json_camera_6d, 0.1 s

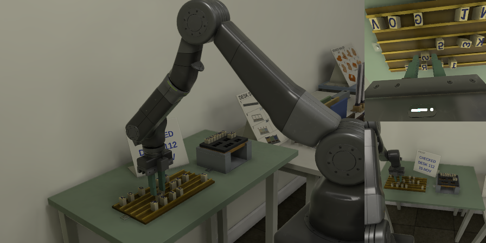R -78 215 1191, 7 95 30, 68 -26 68, 27. Base. Camera 609, -6 -95 -30
{"arm": {"position": [-0.078, 0.215, 1.191], "rotation": [-0.730, -0.159, 0.665, 0.680, -0.263, 0.684], "gripper": 0.027}, "base": [0.000, 0.000, 0.000]}

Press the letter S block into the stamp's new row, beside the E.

{"arm": {"position": [-0.077, 0.226, 1.195], "rotation": [-0.727, -0.159, 0.668, 0.683, -0.263, 0.682], "gripper": 0.027}, "base": [0.000, 0.000, 0.000]}
